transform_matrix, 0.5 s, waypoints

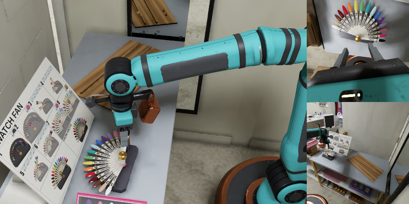R 676 -21 927, 0 0 -100, 13 -99 0, 60. Camera 697 738 1729, -11 -74 -66, -99 12 3
matrix: 0.992 0.126 0.004 0.676 0.126 -0.992 0.004 -0.021 0.005 -0.004 -1.000 0.927; gripper: 0.060

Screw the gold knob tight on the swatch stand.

done
